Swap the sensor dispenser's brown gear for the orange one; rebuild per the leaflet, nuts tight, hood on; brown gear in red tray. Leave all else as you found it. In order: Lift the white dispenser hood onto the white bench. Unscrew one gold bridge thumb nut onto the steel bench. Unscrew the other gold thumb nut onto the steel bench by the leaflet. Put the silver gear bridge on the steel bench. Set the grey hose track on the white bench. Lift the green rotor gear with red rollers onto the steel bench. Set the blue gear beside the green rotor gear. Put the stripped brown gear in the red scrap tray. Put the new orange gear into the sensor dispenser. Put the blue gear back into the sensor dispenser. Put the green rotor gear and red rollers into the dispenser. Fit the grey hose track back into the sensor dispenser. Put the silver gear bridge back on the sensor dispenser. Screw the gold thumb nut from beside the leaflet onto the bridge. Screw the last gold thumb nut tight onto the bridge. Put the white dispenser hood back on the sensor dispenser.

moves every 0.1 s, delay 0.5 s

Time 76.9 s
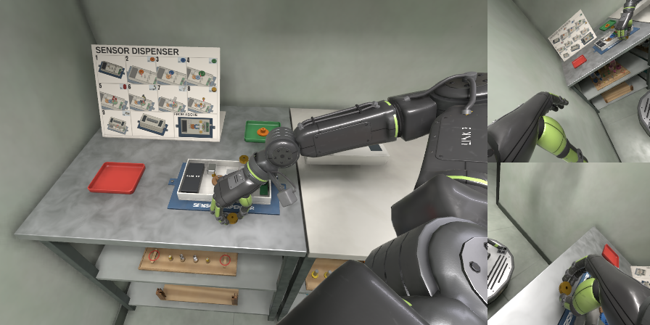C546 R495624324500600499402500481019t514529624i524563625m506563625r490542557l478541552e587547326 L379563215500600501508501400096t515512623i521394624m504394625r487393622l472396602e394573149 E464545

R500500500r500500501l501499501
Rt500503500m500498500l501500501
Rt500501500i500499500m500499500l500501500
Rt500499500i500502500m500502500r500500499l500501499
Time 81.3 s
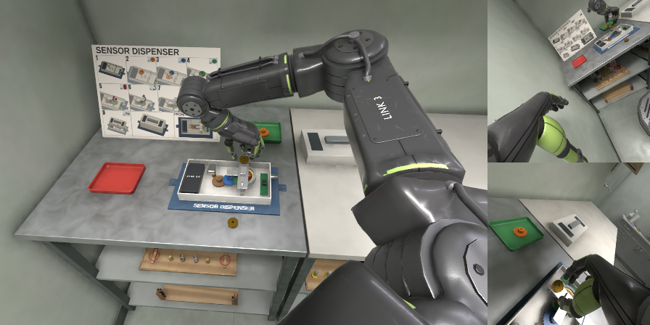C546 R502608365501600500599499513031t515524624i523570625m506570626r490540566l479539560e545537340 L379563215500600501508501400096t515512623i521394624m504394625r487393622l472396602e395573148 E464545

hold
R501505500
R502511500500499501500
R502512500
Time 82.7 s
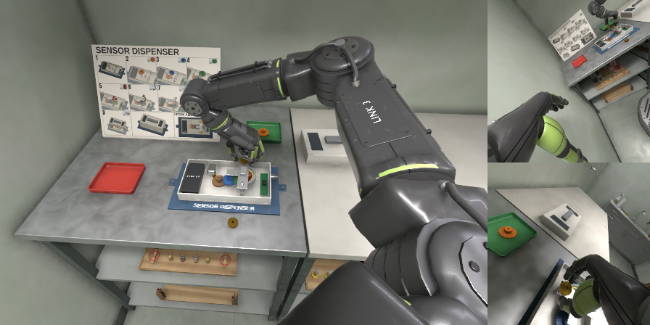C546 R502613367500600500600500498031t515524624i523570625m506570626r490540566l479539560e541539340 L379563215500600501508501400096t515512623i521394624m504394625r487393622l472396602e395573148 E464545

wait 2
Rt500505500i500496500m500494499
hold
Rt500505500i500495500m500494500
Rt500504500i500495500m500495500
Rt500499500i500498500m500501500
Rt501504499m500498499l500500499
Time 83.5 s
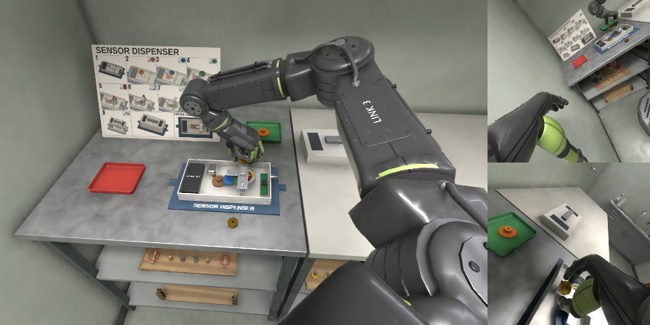C546 R502613366500600500600500498031t515524624i523570625m506570626r490540566l479539560e541539340 L379563215500600501508501400096t515512623i521394624m504394625r487393622l472396602e395573148 E464545

Rt501509498i500497499m500496498r500500498l500500498
Rt501510497m500495498r500500497l501500497
R501500500500497500500t501507498m500496498r500500497
R501500500500478500500t501508498i499495499m500495499r500500497l501501497
R501499500501458500500r500500497e518489498
R502498500501448500500t500508498r500500497l500500498
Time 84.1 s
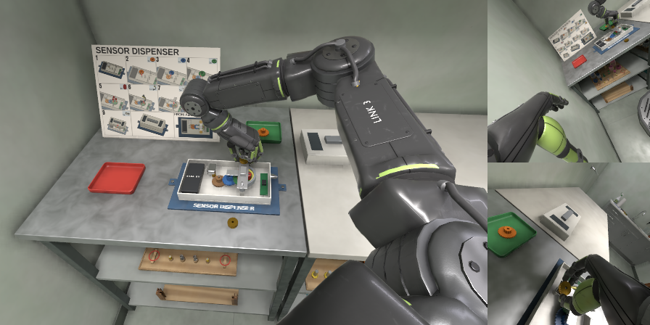C546 R502613366500600500600500498022t515528625i524565626m506565626r490540566l479539560e541539340 L379563215500600501508501400096t515512623i521394624m504394625r487393622l472396602e394573148 E464545

R501499500501447500500t500510498m500495498r500501497l500500498
R501499500500447500500t500511497i499495498l500500498
R501499500500447500500i499494498m500494498r500501497l500501498
R500499500501446500500l500501498e551514488
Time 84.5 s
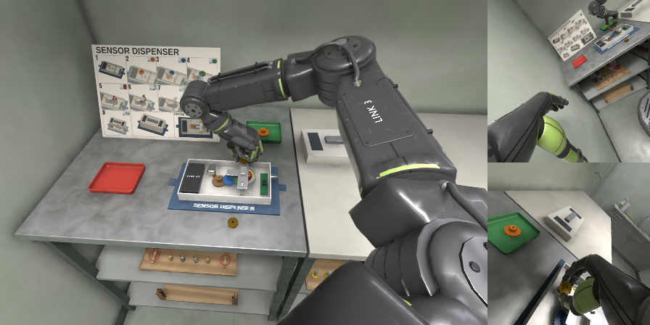C546 R502614366500600500599500512019t516530624i524565626m506564625r490540562l479539556e543539340 L379563215500600501508501400096t515512623i521394624m504394625r487393622l472396602e395573148 E464545

R500498500501446500500r500501498
R501498500501447500500
R501498500501448501500t499511497r500502499l500501499
R500498500501454501500
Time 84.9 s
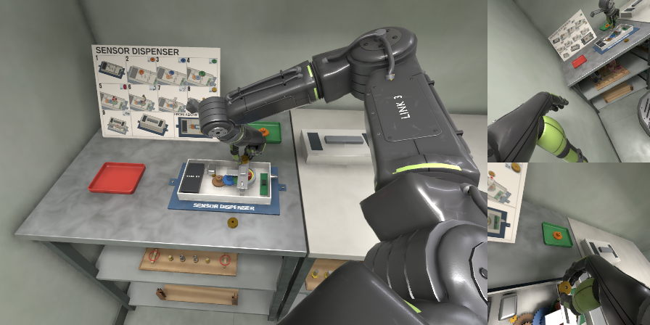C546 R502614366500600499561501579019t516530624i524564626m506563625r490541559l479540553e556536338 L379563215500600501508501400096t515512623i521394624m504394625r487393622l472396602e394573149 E464545

R500498500501460501500
R500497500501464500500
R500497500501466500500e506497495
R500498500500468500500
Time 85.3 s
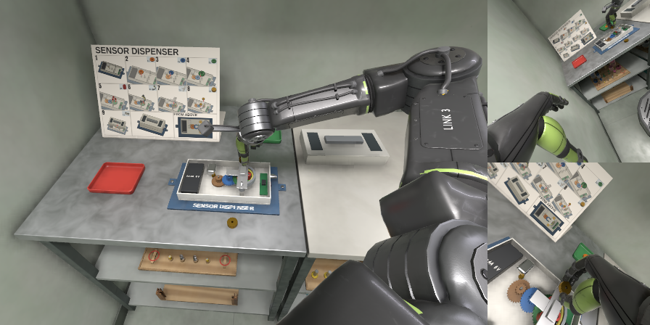C546 R502614366501600499485501599019t516530624i524564625m506563626r490542556l478541551e578541331 L379563215500600501508501400096t515512623i521394624m504394625r487393622l472396602e394573148 E464545

R500497500501470500500e501505500
R500498501501469500500
R501498501500468500500
R500498500500467500500
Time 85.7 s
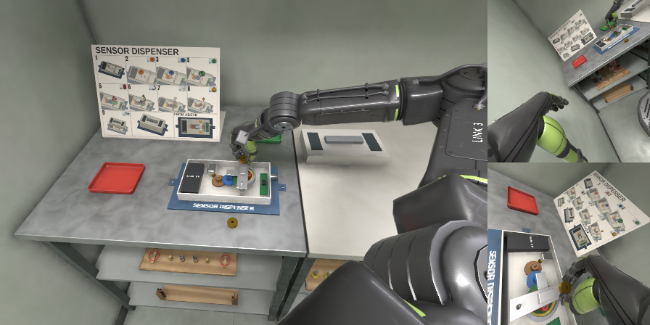C546 R502614366501600500434501575019t515530624i524564625m506563626r490543556l478542551e588544325 L379563215500600501508501400096t515512623i521394624m504394625r487393622l472396602e394573148 E464545

R500498500501463500500
R500498500501457500500
R500499500500452500500
R500499499500448499500e458502519
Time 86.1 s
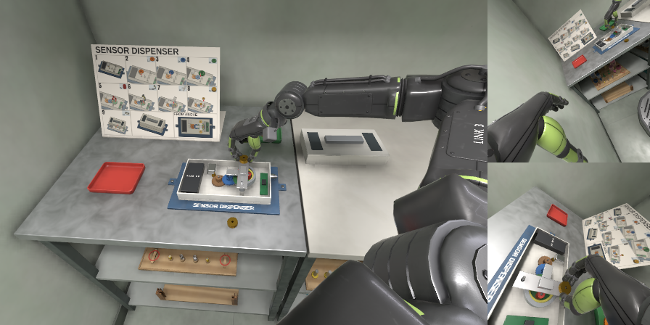C546 R502614366501600500407501537019t515530624i524564625m506563626r490543556l478542551e588544325 L379563215500600501508501400096t515512623i521394624m504394625r487393622l472396602e394573148 E464545

R500499499501446499500
R500499499501446499500
R500499499500446498500e447502512
R500499499501446498500
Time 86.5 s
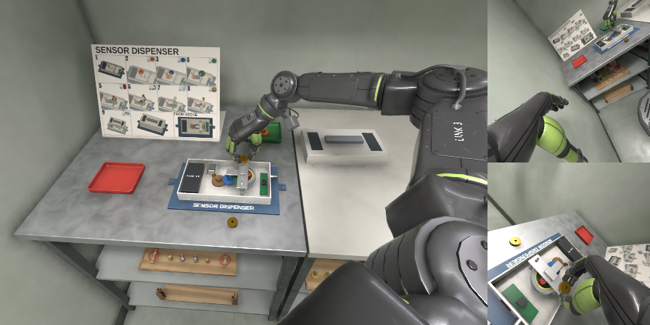C546 R502613366500600500403500476019t516530624i524564625m506563626r490543556l478542551e580547330 L379563215500600501508501400096t515512623i521394624m504394625r487393622l472396602e394573148 E464545

R501499498501445498500e455496505
R501500498501445498500
R501499499501449498500
R501499499501459498500t497511497m500495497
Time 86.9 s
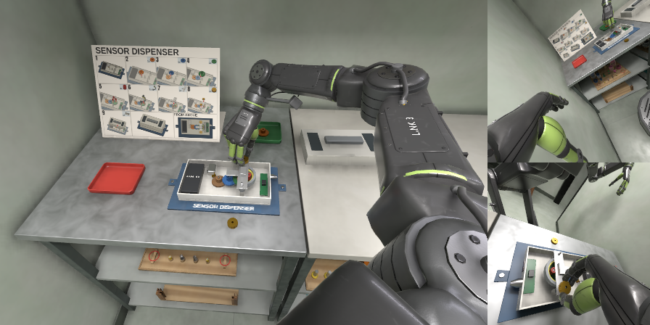C546 R502614366499600501448500414019t516530624i524564625m506563626r490543556l478542551e562549338 L379563215500600500508500400096t515512623i521394624m504394625r487393622l472396602e394573148 E464545

R501499499501472498500e490493499
R501499500501486498500
hold
hold
